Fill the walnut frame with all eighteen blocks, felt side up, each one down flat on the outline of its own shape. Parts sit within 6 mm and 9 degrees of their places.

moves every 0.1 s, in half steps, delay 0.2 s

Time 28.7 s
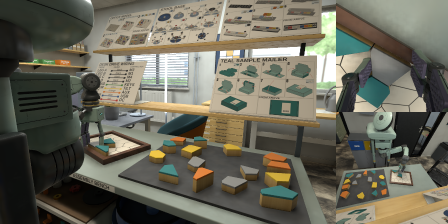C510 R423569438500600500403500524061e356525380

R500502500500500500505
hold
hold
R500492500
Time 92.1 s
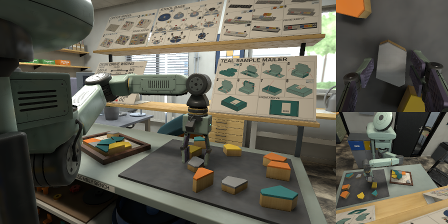C510 R523569400500600500410500543058e438513428

R500500500500500500460
R500500500500500500490
R500500500500500500490
R500500500500500500490
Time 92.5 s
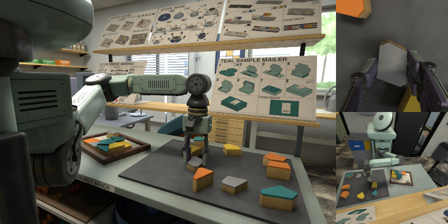C510 R523569400500600500410500543046e438513428

hold
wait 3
R500484500
R500468500
R497452503500498500500
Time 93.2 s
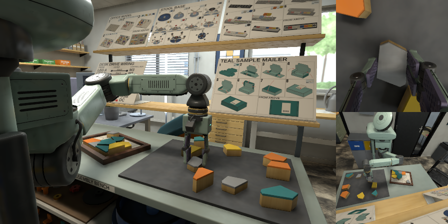C510 R523569400500600500410500543046e438513428

R492446507500496500500e486470488
R477452515500488500500e474476489
R465464521500478500500e464500498
R458476527500468500500e457516504
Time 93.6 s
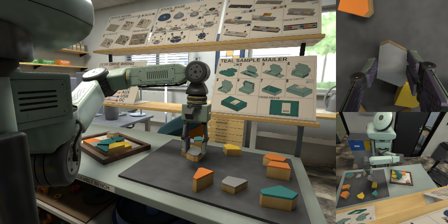C510 R522558401500600500409500541046e436509427

R455484530500458500500e452508500
R451490531501446502500e445490489
R450494529501438502500e442480482
R451498531500430500500e445492485
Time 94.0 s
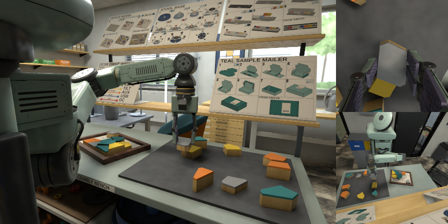C510 R512553407501600500401501514046e427509426

R451498533500422500500e447506491
R451500531498420501500e448500486
R451500531499420502500e446482474
R451500531501418502500e451498481
